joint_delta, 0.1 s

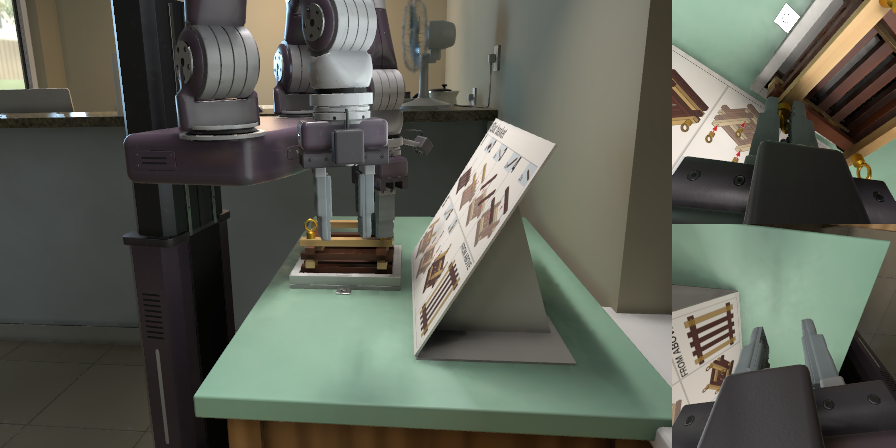R joints 37 6 35 112 0 26 28, 304 -372 173, 1 -1 -100, -90 -43 0, 36. L joints -51 25 37 96 -1 23 -91, 288 -91 98, 0 0 -100, -61 79 0, 14. Torso joints 786. Base. Camera 476 -979 338, -28 93 -25, 96 28 -2

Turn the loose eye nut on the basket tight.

L501501498500500500227486 B500500500
